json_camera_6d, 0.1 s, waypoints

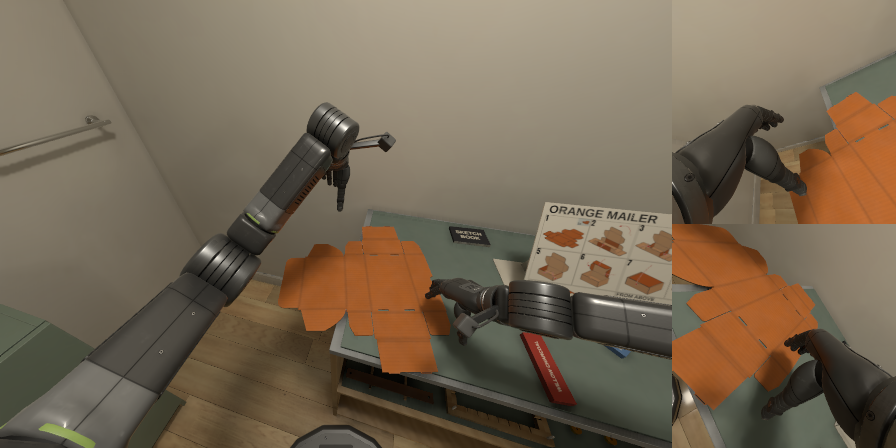R 257 215 527, 3 77 63, -29 -60 75, 96, tips 15 -12 123, 21 106 124, 4 106 125, -13 107 122, -28 104 102. L 10 -81 596, 0 76 64, 0 64 -76, 96, tips 15 12 123, 21 -106 124, 4 -106 125, -13 -107 122, -28 -104 102. Base. Head 0 38. Camera 1397, 0 -76 -65
{"right": {"position": [0.257, 0.215, 0.527], "rotation": [-0.958, 0.201, -0.206, -0.287, -0.601, 0.746], "gripper": 0.096, "thumb": [0.015, -0.012, 0.123], "index": [0.021, 0.106, 0.124], "middle": [0.004, 0.106, 0.125], "ring": [-0.013, 0.107, 0.122], "little": [-0.028, 0.104, 0.102]}, "left": {"position": [0.010, -0.081, 0.596], "rotation": [1.000, -0.002, 0.002, 0.003, 0.645, -0.764], "gripper": 0.096, "thumb": [0.015, 0.012, 0.123], "index": [0.021, -0.106, 0.124], "middle": [0.004, -0.106, 0.125], "ring": [-0.013, -0.107, 0.122], "little": [-0.028, -0.104, 0.102]}, "base": [0.000, 0.000, 0.000], "head": [-0.002, 0.664]}

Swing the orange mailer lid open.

{"right": {"position": [0.218, 0.233, 0.518], "rotation": [-0.916, 0.263, -0.302, -0.400, -0.584, 0.706], "gripper": 0.096, "thumb": [0.015, -0.012, 0.123], "index": [0.021, 0.106, 0.124], "middle": [0.004, 0.106, 0.125], "ring": [-0.013, 0.107, 0.122], "little": [-0.028, 0.104, 0.102]}, "left": {"position": [0.011, -0.080, 0.595], "rotation": [1.000, -0.001, 0.001, 0.002, 0.646, -0.764], "gripper": 0.096, "thumb": [0.015, 0.012, 0.123], "index": [0.021, -0.106, 0.124], "middle": [0.004, -0.106, 0.125], "ring": [-0.013, -0.107, 0.122], "little": [-0.028, -0.104, 0.102]}, "base": [0.000, 0.000, 0.000], "head": [-0.016, 0.660]}
